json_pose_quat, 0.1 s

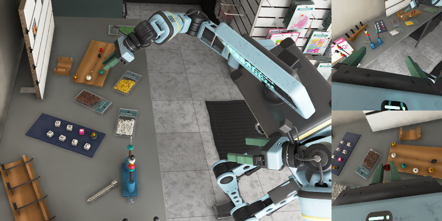R 647 -417 906, 72 -4 -69, -6 -100 0, 19. L 378 191 1071, 60 -62 -50, -79 -53 -30, 110. Base. Camera 830 684 1832, -27 -64 -72, -95 28 11
{"right": {"position": [0.647, -0.417, 0.906], "rotation": [0.010, 0.920, -0.029, 0.391], "gripper": 0.019}, "left": {"position": [0.378, 0.191, 1.071], "rotation": [0.113, 0.727, -0.470, 0.489], "gripper": 0.110}, "base": [0.000, 0.000, 0.000]}

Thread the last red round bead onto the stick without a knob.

{"right": {"position": [0.643, -0.366, 0.921], "rotation": [-0.005, 0.920, 0.007, 0.391], "gripper": 0.013}, "left": {"position": [0.378, 0.191, 1.072], "rotation": [0.113, 0.726, -0.470, 0.489]}}
